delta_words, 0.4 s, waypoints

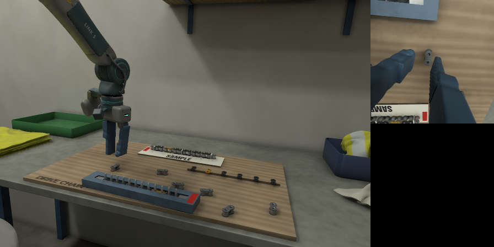R -220 265 747, -4 100 3, -85 -4 53, 30. Base. Camera 345, 1 22 98, 100 -5 0

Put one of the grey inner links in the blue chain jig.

R left 2 down 30 away 9 tipnear 1 ccw 7 tipright 1 B500500500
